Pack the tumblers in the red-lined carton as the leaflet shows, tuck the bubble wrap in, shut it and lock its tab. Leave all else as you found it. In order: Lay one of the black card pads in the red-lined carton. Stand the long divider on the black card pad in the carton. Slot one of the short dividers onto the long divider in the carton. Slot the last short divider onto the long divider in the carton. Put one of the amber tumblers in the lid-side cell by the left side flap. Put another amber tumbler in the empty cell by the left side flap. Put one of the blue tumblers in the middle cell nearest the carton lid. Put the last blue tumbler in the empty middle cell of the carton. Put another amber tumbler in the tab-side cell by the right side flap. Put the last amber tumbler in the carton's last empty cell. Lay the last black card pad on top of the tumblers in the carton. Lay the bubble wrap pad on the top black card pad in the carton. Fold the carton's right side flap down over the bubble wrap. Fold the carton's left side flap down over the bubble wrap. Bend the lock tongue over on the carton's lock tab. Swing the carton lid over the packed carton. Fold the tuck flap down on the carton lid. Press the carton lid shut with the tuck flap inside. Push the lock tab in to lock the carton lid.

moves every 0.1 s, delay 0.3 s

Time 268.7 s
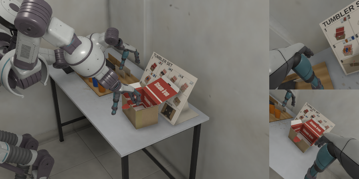C532 R493752617501600499575500566119t521486652i530630654m506630655e414612557 L495763759500600501425500434119t521513652i530370654m506370654e379761775

hold
R500498500 L500498500
R500495500e499495500 L500494500e502501493
R500489500e499490499 L500488500e502499488
R500484500e500485498 L500483499e502494487
R500479500e499480500 L500478500e502488488
R500475500e497476503 L500474500e503485488
R500472500e495473506 L500471501e503482489
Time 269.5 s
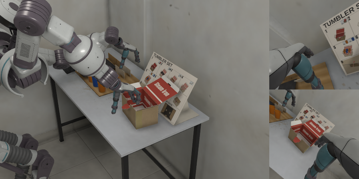C532 R493750617501600499575500566119t521486652i530630654m506630655e414610557 L496761759500600500425500434119t521513652i530370654m506370654e379761773

R500473500e496473506 L500473500501500500500e502481491
R500476500501500499500e498475504 L500476500e501481492
R500477500e499477502 L500477500e500481492
R500477500e499477501 L500477500e500480493
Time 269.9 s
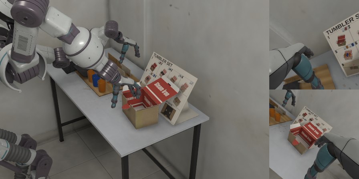C532 R493740617501600499575500566119t521486652i530630654m506630655e413601558 L496750759500600500425500434119t521513652i530370654m506370654e381755768

R500478500e501478499 L500477500e499480493
R500477500e501478498 L500476500500500499500e499479493
R500476500e500477498 L500475500e499478493
R501475500e499476499 L501474500e500476493
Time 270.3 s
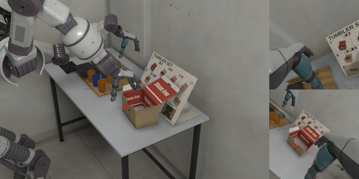C532 R493730617502600500575499566119t521486652i530630654m506630655e412591559 L496740759500600501424501434119t521513652i530370654m506370654e381747765

R500477500e500477498 L500476500e499476493
R500477500e500477498 L500476500e499476493
R500478500e501478496 L500477500e498476493
R500476500e500478496 L500476500501500500500e498475492
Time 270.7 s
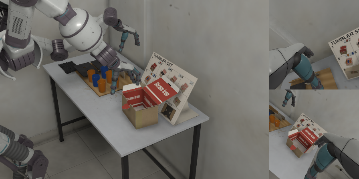C532 R493721617502600500575499566119t521486652i530630654m506630655e412581558 L496730759501600501424501434119t521513652i530370654m506370654e381738762

R500477500e501478496 L500476500e497475492
R500477500e501478496 L500476499e497475491
R499477500e501478496 L500477499e496475491
R500478500e501479493 L500478500e495474490
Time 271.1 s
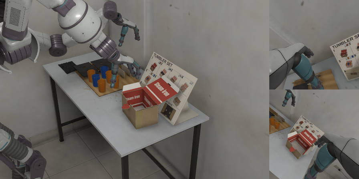C532 R493711617502600500575499566119t521486652i530630654m506630655e412573557 L496721759501600502424502434119t521513652i530370654m506370654e380728759

R500478500e502480492 L500478500e495474489
R500479499e502481492 L500480500e494475487
R500480499e502480494 L500481499e494475486
R500484500e505482496 L500486500e492476485
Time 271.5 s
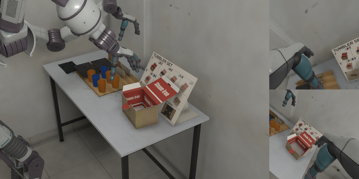C532 R493702617502600500575498566119t521486652i530630654m506630655e412564555 L496711759501600502424502435119t521513652i530370654m506370654e379718756

R500490501e509485497 L500493500499500500500e491478484
R500496501499500501500e508489502 L500501500e493489485
R501501500e506495505 L500506500499500501500e497499489
Re503499505
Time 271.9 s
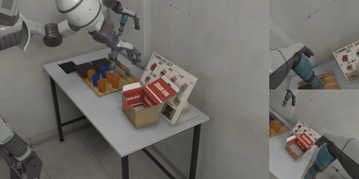C532 R493694617502600501575498566119t521486652i530630654m506630655e413556553 L496703759501600502424502435119t521514652i530370654m506370654e377707750

hold
R500495501
L499496499
hold
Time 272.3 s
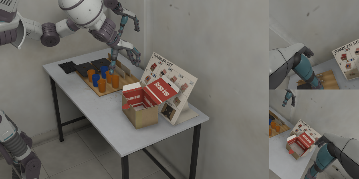C532 R493694616500600499575501566119t521486652i530630654m506630655e417554554 L495706759499600500424499435119t521514652i530370654m506370654e375706745

B502501495
B508503483
B516507467
B524510451
